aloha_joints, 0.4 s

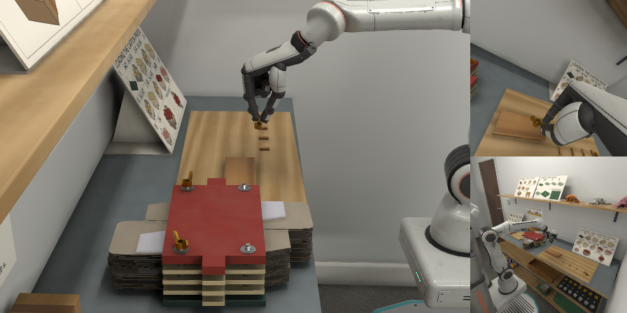R joints 12 -15 111 -23 51 0, 560 -106 185, 7 -3 -100, 93 -35 7, 0, tips 21 55 177, 23 76 178, 9 63 91, -15 60 81, -31 59 74. Torso joints 273. Base. Camera 622 1372 759, 0 -91 -42, -100 0 1
[0.201, -0.265, 1.929, -0.394, 0.899, -0.008, 0.00, 0.021, 0.055, 0.177, 0.023, 0.076, 0.178, 0.009, 0.063, 0.091, -0.015, 0.060, 0.081, -0.031, 0.059, 0.074, 0.273, 0.000, 0.000, 0.000]

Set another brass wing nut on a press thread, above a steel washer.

[-0.050, -0.257, 1.922, -0.575, 0.955, 0.254, 0.00, 0.022, 0.062, 0.175, 0.024, 0.070, 0.176, 0.009, 0.063, 0.091, -0.014, 0.059, 0.081, -0.030, 0.058, 0.075, 0.273, 0.000, 0.000, 0.000]
